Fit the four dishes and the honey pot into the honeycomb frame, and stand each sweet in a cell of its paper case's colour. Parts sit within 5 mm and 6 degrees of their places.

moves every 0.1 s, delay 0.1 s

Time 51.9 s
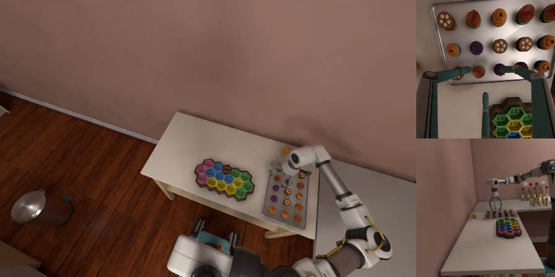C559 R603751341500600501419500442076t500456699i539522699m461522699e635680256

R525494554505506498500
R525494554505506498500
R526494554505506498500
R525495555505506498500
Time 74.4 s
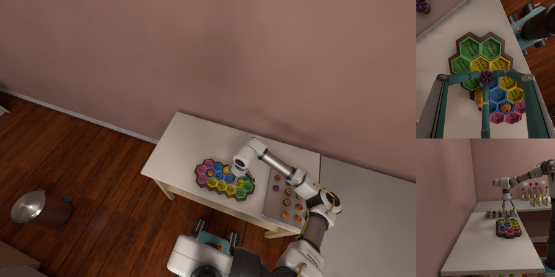C559 R535747337500600500401500484032t500480700i520512699m480512699e612686289

R435491525
R435492525
R435495525
R436499525
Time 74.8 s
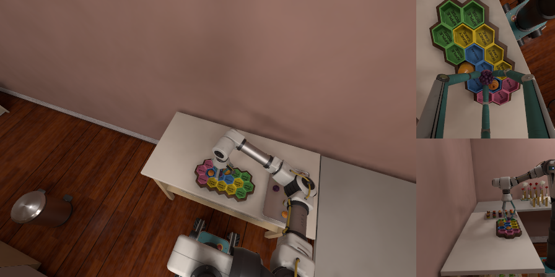C559 R513744346500600499401500484032t500480700i520512699m480512699e593686304

R439507523
R446515521
R462525514
R478530508
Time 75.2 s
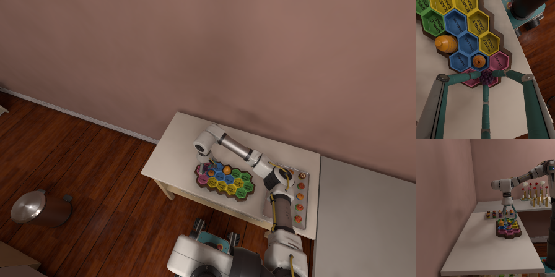C559 R494748354500600499401500484032t500480700i520512699m480512699e574685313

R491529503
R497522500
R499514499
R500508499
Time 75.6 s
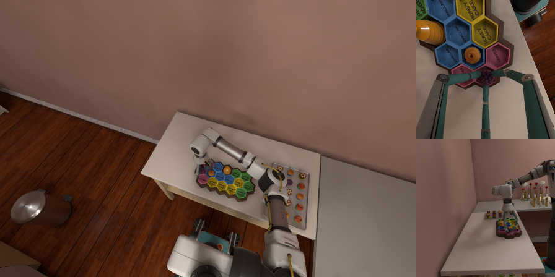C559 R490757355500600500401500484032t500480700i520512699m480512699e568689313

R500504499
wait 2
Rt500502499i497498499m503498499
R499499500t500499500i500499500m500500501
Ri501500500m499501500
R499498500t500498500i502501500m499501500
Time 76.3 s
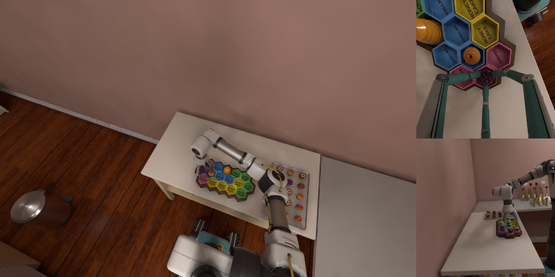C559 R490758355500600500401500484033t500479700i521512699m480512700e569690312

R499495499t500498500i502502500m498501499
R499490499t500497500i503502500m497501500
R500481499t500490500i507504500m492504500
R503474498t500485500i511506500m488506500
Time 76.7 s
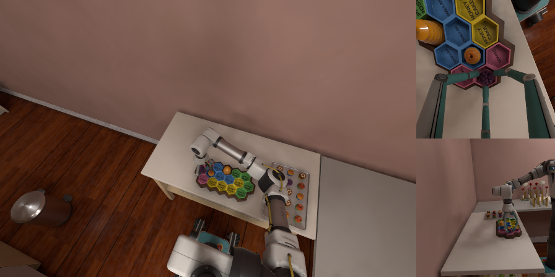C559 R490756355500600500401500484039t500476700i524514699m477513699e569690312

R516473495i509505500m491505500
R531476491i504502500
R548483488
R558488485
